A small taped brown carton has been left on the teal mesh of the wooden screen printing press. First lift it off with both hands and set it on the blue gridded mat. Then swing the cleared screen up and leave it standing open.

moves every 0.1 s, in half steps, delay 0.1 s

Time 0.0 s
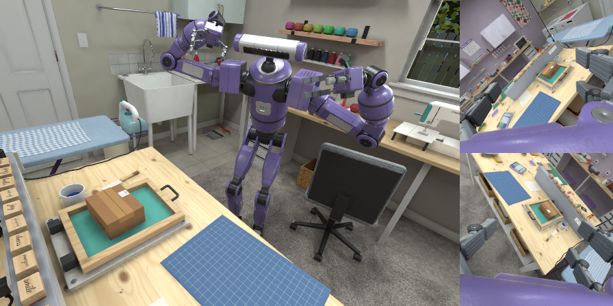C530 R480536536489552415402478499128e425559605 L579543457404514474482540590128e678604500

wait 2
R501500497
R499500494
R500500491499500498500
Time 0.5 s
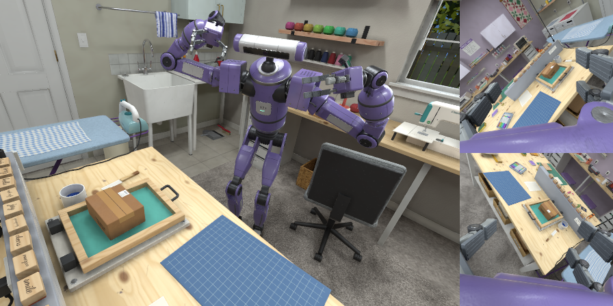C530 R480536536489552415402478499128e425559605 L579543457404514474482540590128e678604500

R502500486501500497500
R503500483501500497500e500492491
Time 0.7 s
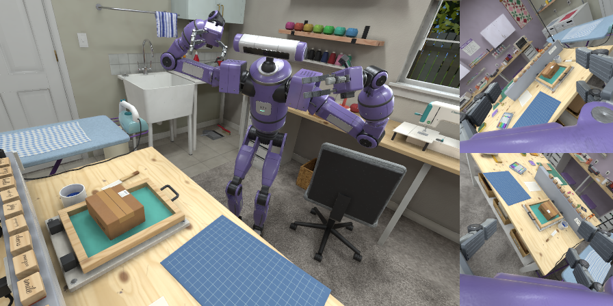C530 R480536535489552415402479499128e425559605 L579543457404514474482540590128e678604500

R501498479500500496500e499494485
R501498475e497496486
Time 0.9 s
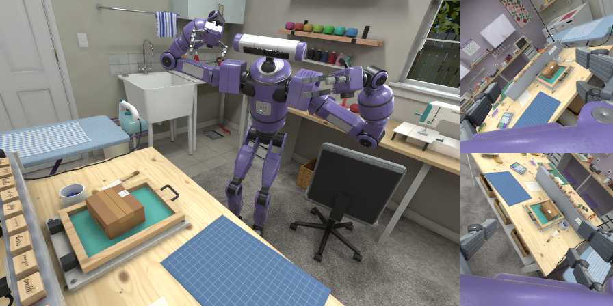C530 R480536533490552415402480499128e425558603 L579543457404514474482540590128e678604500

R500500473500502496500e498494492
R501500470500502496500e498492487
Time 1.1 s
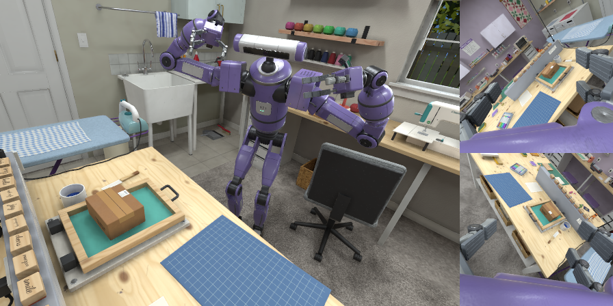C530 R480536530490553416402481500128e425557602 L579544457404514474482540590128e678604500

R501500466500502496500e499490489
R501502462500502496500e497492490
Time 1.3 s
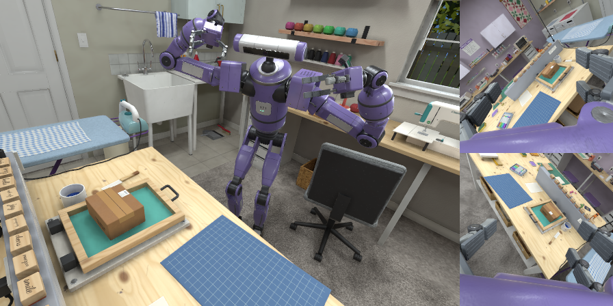C530 R480536526491553416401483500128e425556601 L579543457404514474482540590128e678604500

R500504460499502494500e500492487
R500502460499502494500e498492483
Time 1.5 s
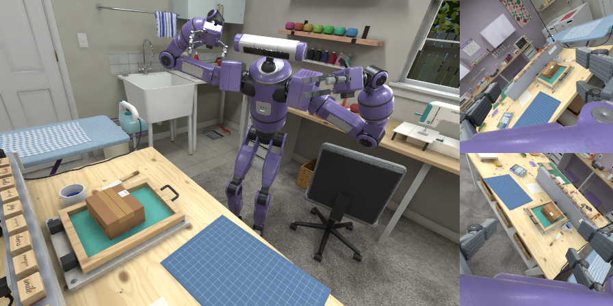C530 R480536522491554416401485501128e424555600 L579543457404514474482540590128e678604500

R499504458499504494500e500488482
R499506453500504496500e499486485
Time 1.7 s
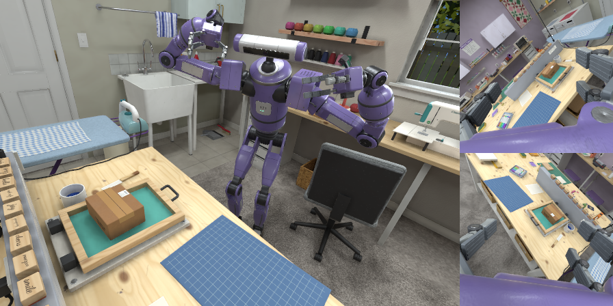C530 R480536517491554416401488502128e424554598 L579543457404514474482540590128e678604500

R496508453500504496500e500488487
R494510452499504494500e503488492
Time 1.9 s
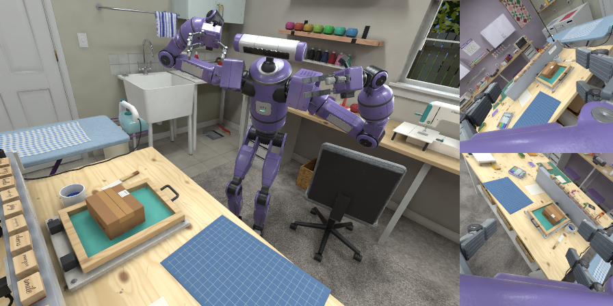C530 R480537512491554417401489504128e425552596 L579543457404514474482540590128e678604500

R492512453499506494500e502488490
R489514452498506496500e502488490
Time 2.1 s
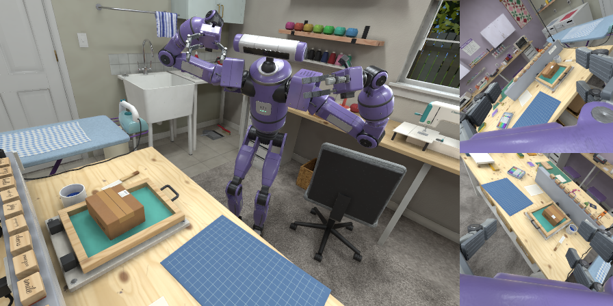C530 R479539506491555417400492506128e425550596 L579543457404514474482540590128e678604500

R489514452498506496500e501488488
R487516453498508496500e500488487
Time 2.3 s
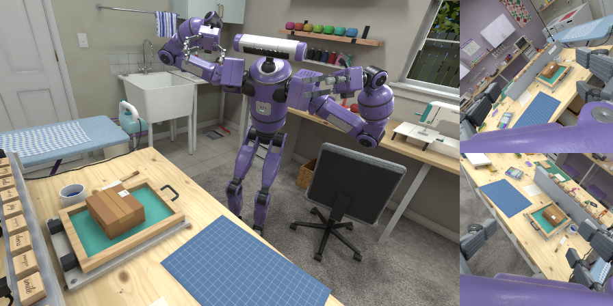C530 R478540501489555417401493508128e425548595 L579543457404514474482540590128e678604500

R483518453498508496500e502488490
R479520454498508496500e502490495
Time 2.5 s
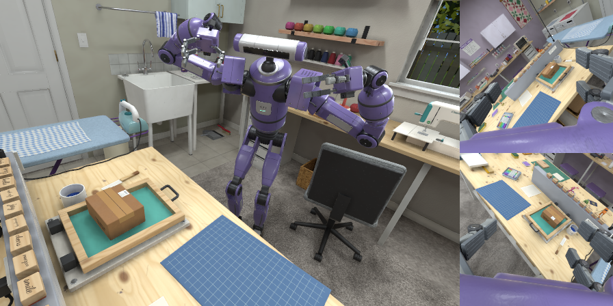C530 R476542496487555417401495512128e425547594 L579544457404514474482540590128e678604500

R477522458498508496500e503490496
R475524459498508496500e502492495
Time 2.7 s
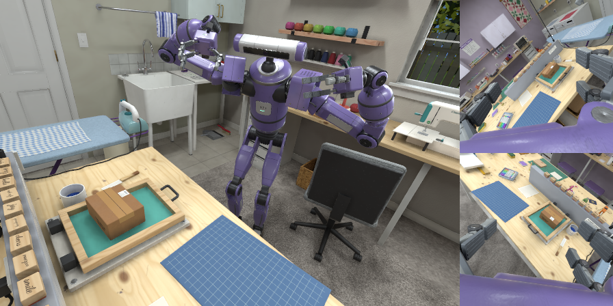C530 R474544491486554417401496515128e426545594 L579543457404514474482540590128e678604500

R473526460498508496500e502492499
R470526463498510496500e502490504
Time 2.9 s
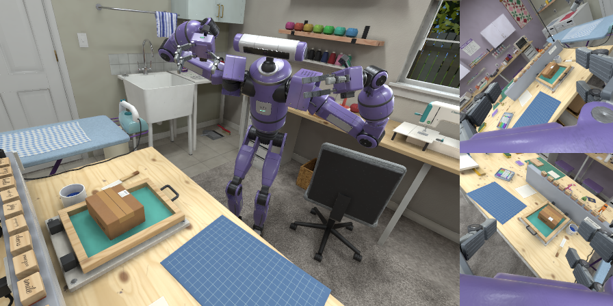C530 R471546488484554418401497517128e426545593 L579543457404514474482540590128e678604500

R468528467498510496500e504488504
R466528472498510496500e504490509
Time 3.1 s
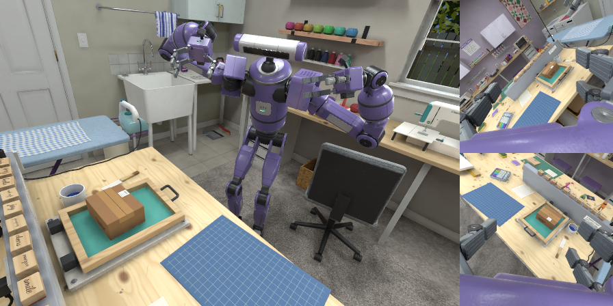C530 R467550482481554418402499521128e426543593 L579543457404514474482540590128e678604500

R465530475498508496500e504492509
R464532478498508496500e504494509
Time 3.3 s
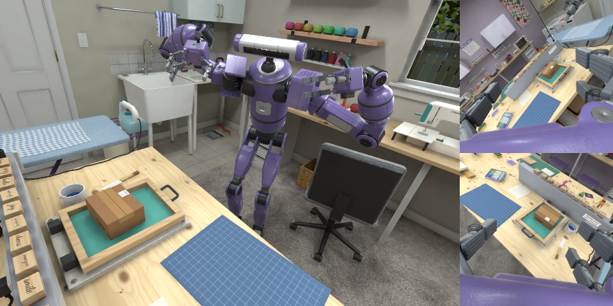C530 R463553479480554418403501525128e427543594 L579544457404514474482540590128e678604500

R462534481499508498500e505494511
R463534485499508498500e504496512
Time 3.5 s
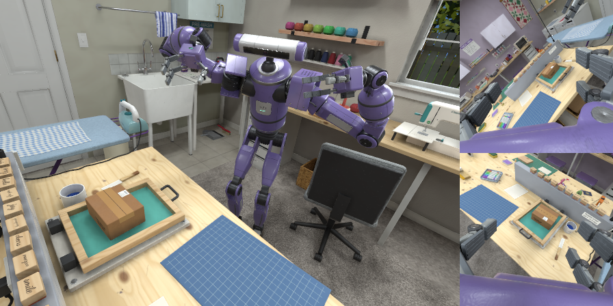C530 R460556477478554419404502527128e427542595 L579543457404514474482540590128e678604500

R462532488498508496500
R464534491498508496500
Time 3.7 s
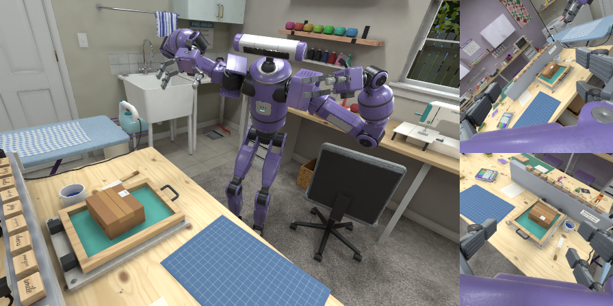C530 R455561475476554419405503530128e427542597 L579543457404514474482540590128e678604500

R465536493498508496500
R466534495500506496500
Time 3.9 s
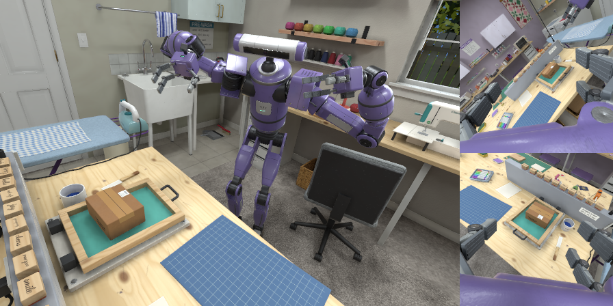C530 R451564474474554420406505533128e428541598 L579543457404514474482540590128e678604500

R470534497501506497500e498504510
R473534500499506498500e496510506
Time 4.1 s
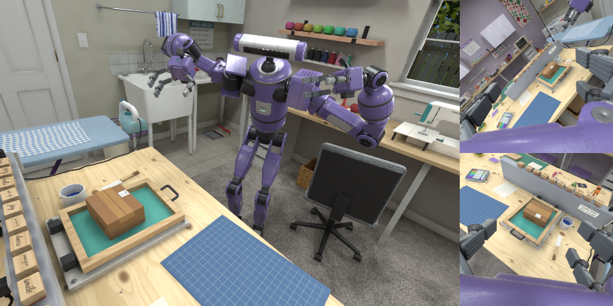C530 R447568474474554420407506535128e428541599 L579544457404514474482540590128e678604500

R475532499498504496500e499510507
R474536502500504496500
